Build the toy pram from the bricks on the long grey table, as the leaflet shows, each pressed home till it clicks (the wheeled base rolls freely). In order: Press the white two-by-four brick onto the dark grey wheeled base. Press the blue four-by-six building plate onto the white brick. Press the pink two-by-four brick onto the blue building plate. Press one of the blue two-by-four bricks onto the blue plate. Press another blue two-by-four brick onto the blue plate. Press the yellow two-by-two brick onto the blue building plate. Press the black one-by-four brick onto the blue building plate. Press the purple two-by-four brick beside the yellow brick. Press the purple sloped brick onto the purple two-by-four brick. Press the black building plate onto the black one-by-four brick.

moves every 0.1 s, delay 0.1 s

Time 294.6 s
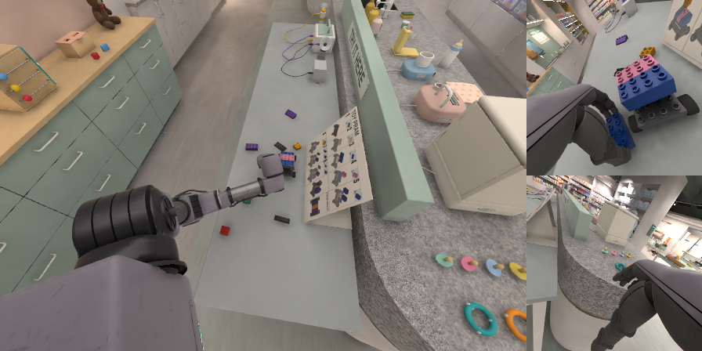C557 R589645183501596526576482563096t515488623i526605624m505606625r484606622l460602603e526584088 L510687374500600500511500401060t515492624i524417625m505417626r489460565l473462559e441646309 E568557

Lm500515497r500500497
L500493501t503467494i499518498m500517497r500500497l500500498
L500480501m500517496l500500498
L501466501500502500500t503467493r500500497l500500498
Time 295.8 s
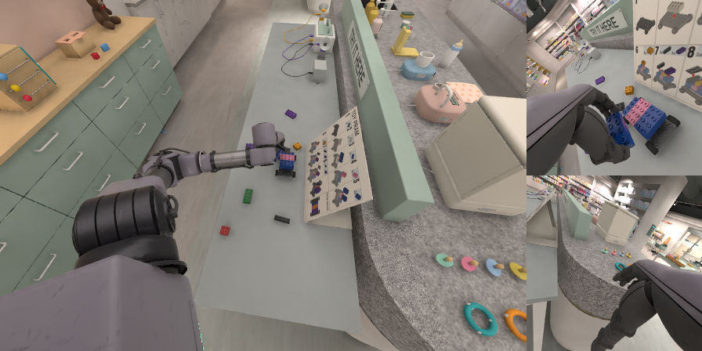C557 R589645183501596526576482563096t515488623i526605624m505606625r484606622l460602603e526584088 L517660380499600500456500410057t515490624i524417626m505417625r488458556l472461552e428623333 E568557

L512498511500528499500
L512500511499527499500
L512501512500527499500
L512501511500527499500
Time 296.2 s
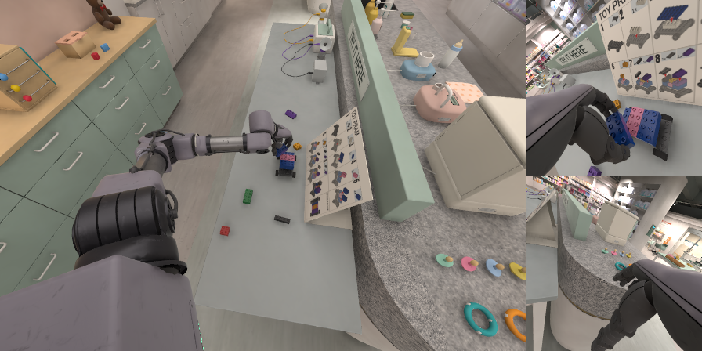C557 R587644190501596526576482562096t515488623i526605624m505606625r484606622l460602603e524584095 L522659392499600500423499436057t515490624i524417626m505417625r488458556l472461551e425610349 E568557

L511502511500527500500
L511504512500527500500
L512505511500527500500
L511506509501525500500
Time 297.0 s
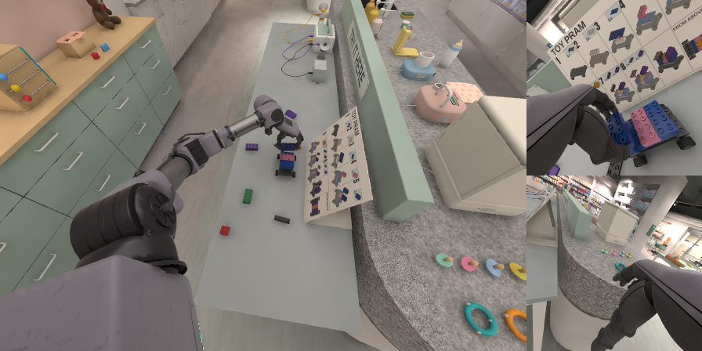C557 R587644190501596526576482562096t515488623i526605624m505606625r484606622l460602603e524584095 L531664401500600500400500504057t515490624i524417626m505417625r488457556l472460551e445617350 E568557

L501513501501504500500
L500509501
L500504500
L500501500500500500500
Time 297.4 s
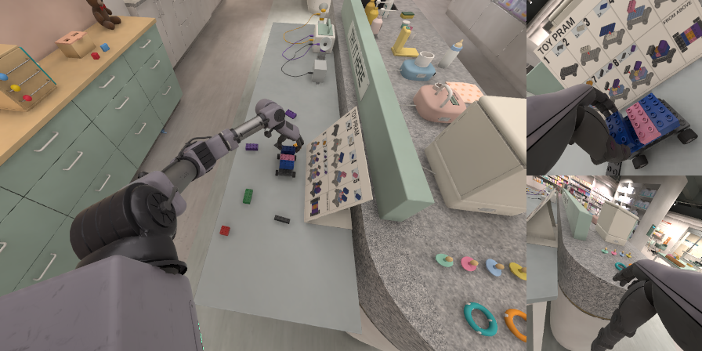C557 R589645183501596526576482563096t515488623i526605624m505606625r484606622l460602603e526585088 L532670394500600501400500509057t515490624i524417626m505417625r488457556l472460551e452620341 E568557

hold
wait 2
L499500497499501500500
L498500495499502500500
L498501494499503501500
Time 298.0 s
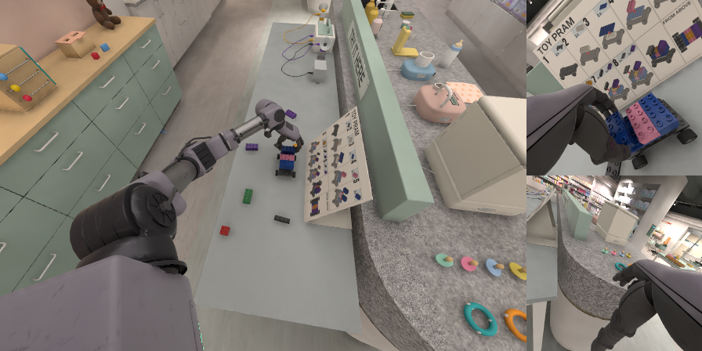C557 R589645183501596526576482563096t515488623i526605624m505606625r484606622l460602603e526584088 L532670393500600500401500510057t515490624i524417626m505417625r488457556l472460551e451620340 E568557

L498502495
L499502496499501500500
L499503498
L500503499
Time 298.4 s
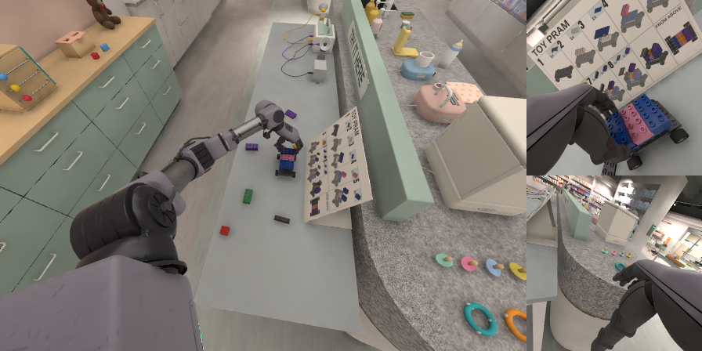C557 R589645183501596526576482563096t515488623i526605624m505606625r484606622l460602603e526584088 L531671391500600499401500513057t515490624i524417626m505417625r488457556l472460551e450620340 E568557

hold
L500501500
hold
hold
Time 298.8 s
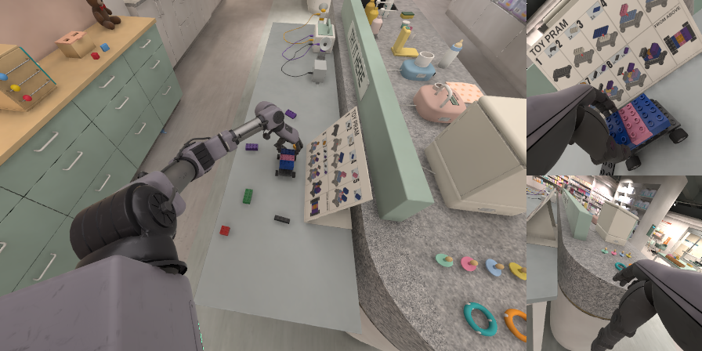C557 R589645183501596526576482563096t515488623i526605624m505606625r484606622l460602603e526584088 L531671391500600499401500513057t515490624i524417626m505417625r488457556l472460551e450620340 E568557

hold
hold
hold
L499501500
L499504500
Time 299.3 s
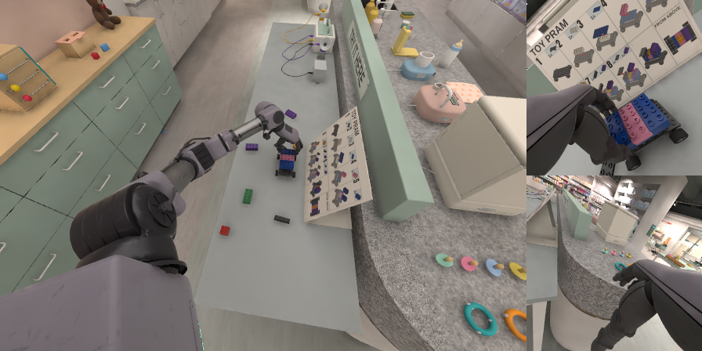C557 R588644190501596526576482562096t515488623i526605624m505606625r484606622l460602603e524584095 L531671398500600499401500513057t515490624i524417626m505417625r488457556l472460551e450620348 E568557

L498506500
L497507500
L497509499
L496512498
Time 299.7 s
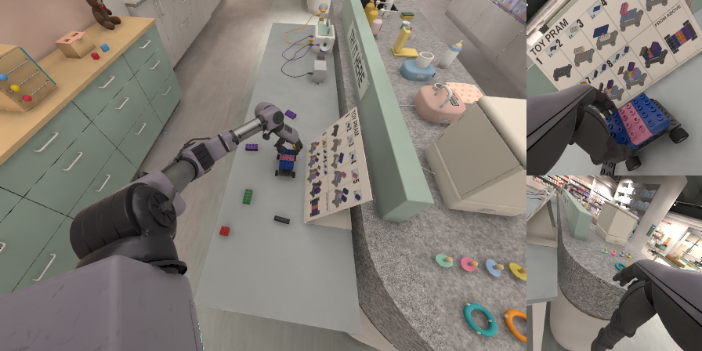C557 R588644190501596526576482562096t515488623i526605624m505606625r484606622l460602603e524584095 L531671399500600499401500513057t516490624i524417625m505417625r488457556l472460551e449620348 E568557

L495513498
L495515497
L494515497t502467494
L493517497
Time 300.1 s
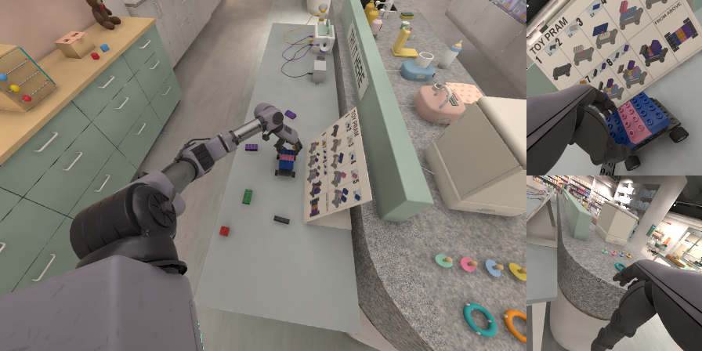C557 R588644190501596526576482562096t515488623i526605624m505606625r484606622l460602603e524584095 L531672399501600500401501513057t516489624i524417625m505417625r488457556l472460551e449620347 E568557

hold
hold
hold
hold
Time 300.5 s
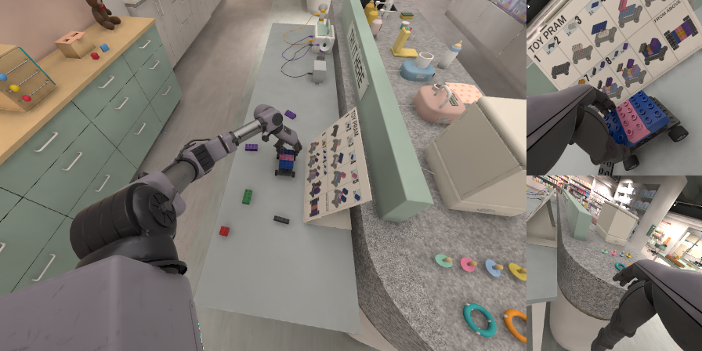C557 R588644190501596526576482562096t515488623i526605624m505606625r484606622l460602603e524584095 L530674399501600499401501513057t515489624i524416625m505416624r488457556l472460551e449621347 E568557

L495508496
L496505496
L496504498
hold
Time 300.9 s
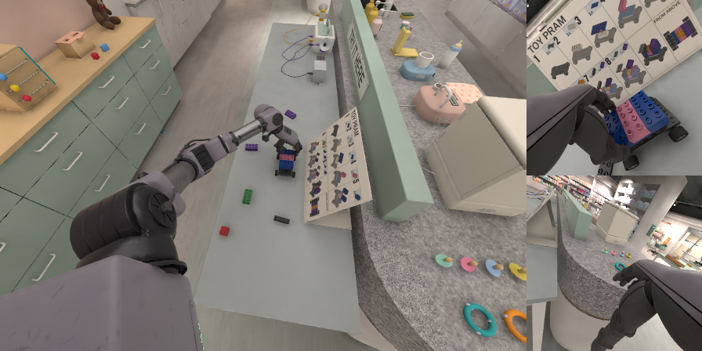C557 R588644190501596526576482562096t515488623i526605624m505606625r484606622l460602603e524584095 L530673398501600499401501513057t515489624i524416625m505416624r488457556l472460551e449620347 E568557

hold
hold
Lt502474496i499515499m500514498
L496504499t501490500i500506500m500505500
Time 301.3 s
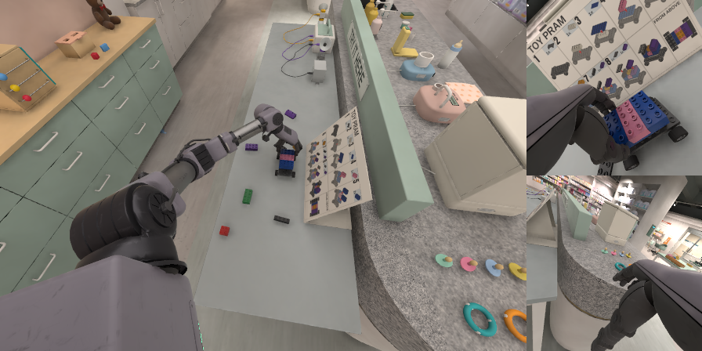C557 R588644190501596526576482562096t515488623i526605624m505606625r484606622l460602603e524584095 L530673399501600499401501513057t515489624i524416625m505416625r488457556l472460551e450620347 E568557

L496503499t500501500i500499500m500500501
Lm500499500
L497502500t500501500
L498501500t500501500i500501500m500500499
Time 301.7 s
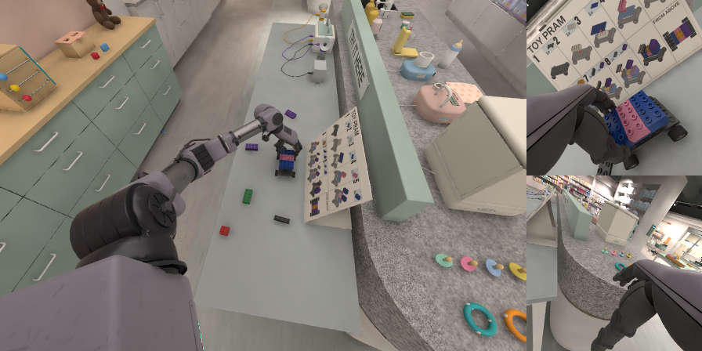C557 R588644190501596526576482562096t515488623i526605624m505606625r484606622l460602603e524584095 L530673398500600499401500513061t515490624i524414625m505414625r488457556l472460551e449620347 E568557

L499498500t500503500i500499500m500498500
L500494500t500507500i501494500m500494500r500501502l500501502
L500487500t500506500r500501505l501502505
L502480501500499500500t500503500i500496500m500498500r500501505l501503506
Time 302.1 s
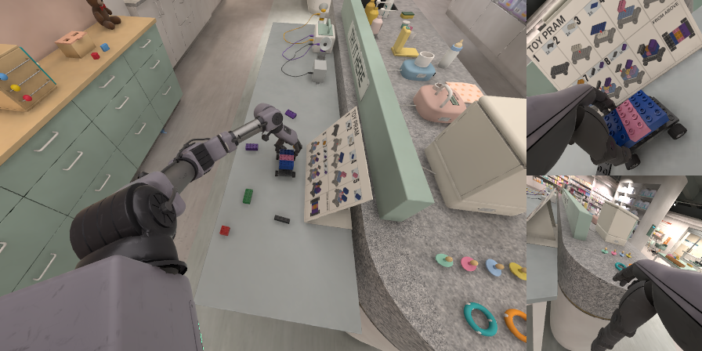C557 R589645183501596526576482563096t515488623i526605624m505606625r484606622l460602603e526584088 L530673391500600499401500513067t515493624i524412625m505412625r488457556l472460551e450621340 E568557

L508476504500494500500i500501500m500501500r500501505l500502505
L515476507500489500500t500499500i500503500m500502500r500501505l500500504
L520484509500486500500r500501504
L520495510500486500500r500501503l500500502
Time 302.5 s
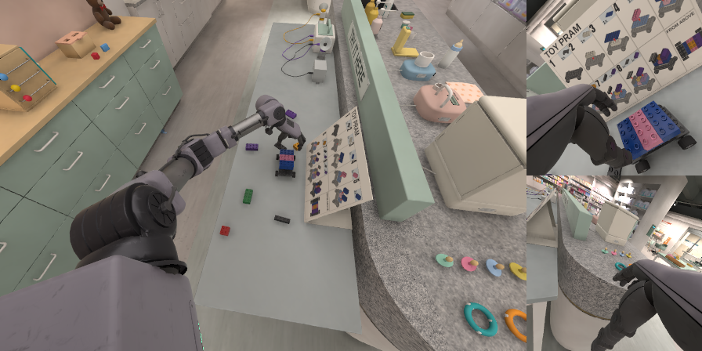C557 R587644190501596526576482562096t515488623i526605624m505606625r484606622l460602603e524584095 L533663400499600499400500505072t515497624i524410625m505410625r489459563l473463558e450618349 E568557

L514504507500490500500
L506508503501495500500
L501506501
L500503500
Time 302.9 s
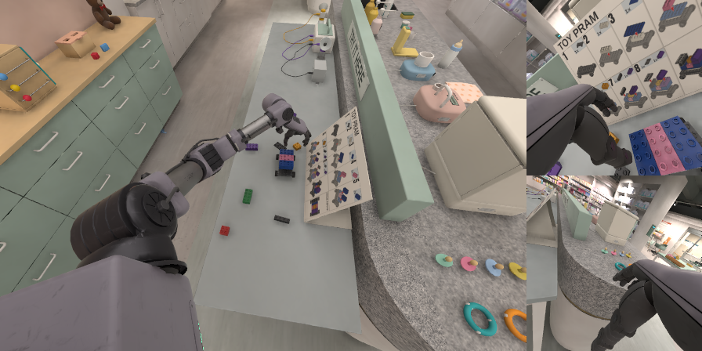C557 R589645183501596526576482563096t515488623i526605624m505606625r484606622l460602603e526584088 L539664396500600499401500489070t515496624i524411625m505410625r489460566l473463560e457622339 E568557

hold
hold
B499501500
B495508500
B487520500
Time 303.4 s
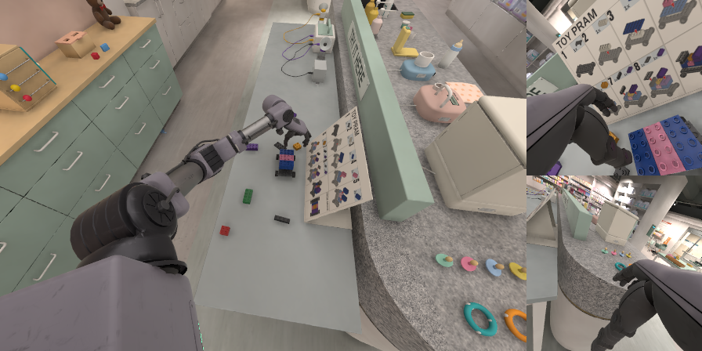C557 R587644190501596526576482562096t515488623i526605624m505606625r484606622l460602603e524584095 L539664403500600499401500489070t515496624i524411625m505410625r489460566l473463560e457621347 E568557

B480531500
B479533500
B484526500
B493511500
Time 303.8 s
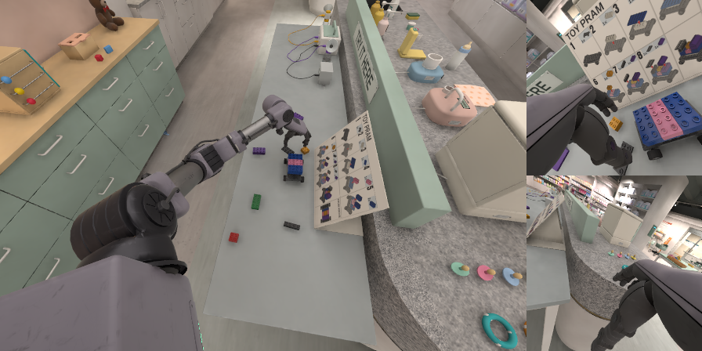C557 R584646186501596526576482563096t515488623i526605624m505606625r484606622l460602603e523586090 L534665398499600500401499489070t515496624i524411625m505410625r489460566l473463560e453623341 E568557

hold
hold
hold
hold
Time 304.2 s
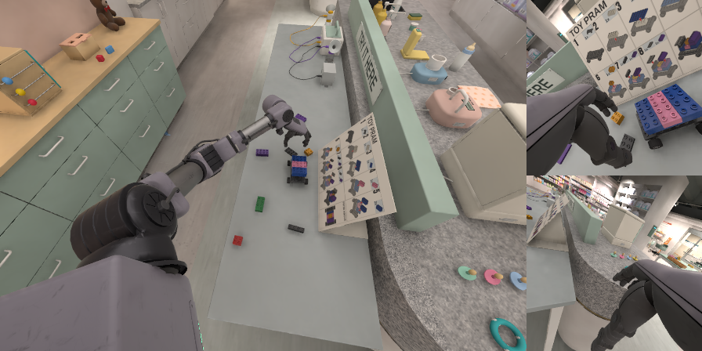C557 R588645187501597526576482562096t515488623i526605624m505606625r484606622l460602603e525585092 L540665400500600499401500490070t515496624i524411625m505410625r489460566l473463560e458622344 E568557

hold
hold
hold
hold
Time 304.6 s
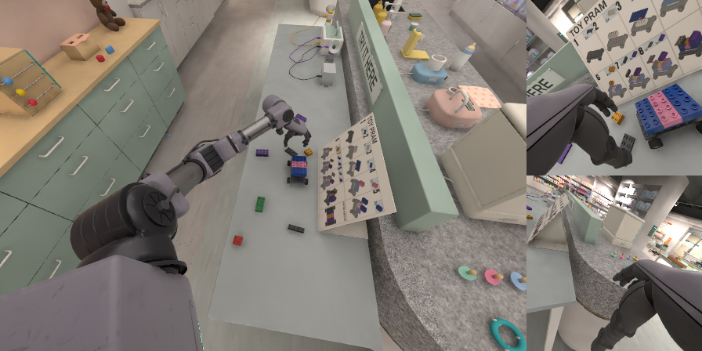C557 R588645187501596526576482562096t515488623i526605624m505606625r484606622l460602603e525585092 L540665400500600499401500490070t515496624i524411625m505410625r489460566l473463560e458622344 E568557

L508504504500494500500
L516508509500488500500
L525511512500482500500
L530514515501479500500
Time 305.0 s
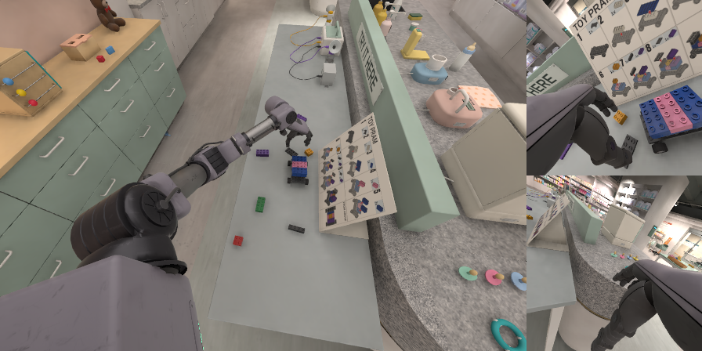C557 R588645187501597526576482562096t515488623i526605624m505606625r484606622l460602603e525585092 L543666402500600499402500481070t515496624i524411625m505411625r489460566l473463560e463624342 E568557

L531516516501478500500
L529517514501480500500
L522516510501485500500
L512513505502491500500
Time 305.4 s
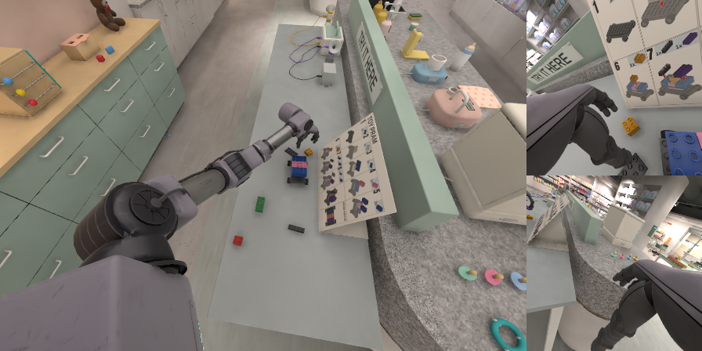C557 R588645187501597526576482562096t515488623i526605624m505606625r484606622l460602603e525585092 L556673408500600499412500452070t515496624i524411625m505411625r489460566l473463560e482624336 E568557

L505508502
hold
L500500501
hold
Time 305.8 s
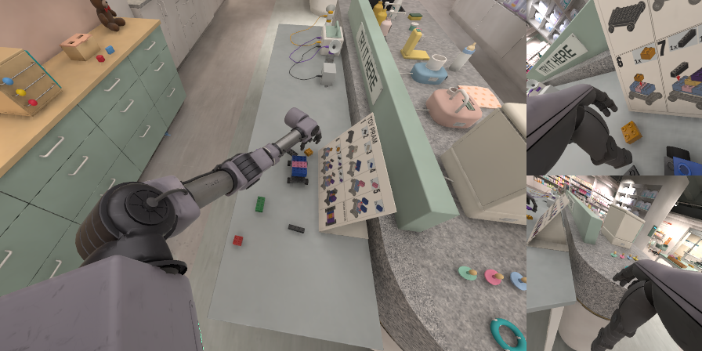C557 R588645187501596526576482562096t515488623i526605624m505606625r484606622l460602603e525585092 L559677410500600500417500445070t515496624i524411625m505411625r489460566l473463560e488623334 E568557

Lt500499500i500502500m500502500
L501502500t500495500i500505500m500505500
L502503499t500492500i499508500m500508500
L503505499t500489500i499510500m500510500
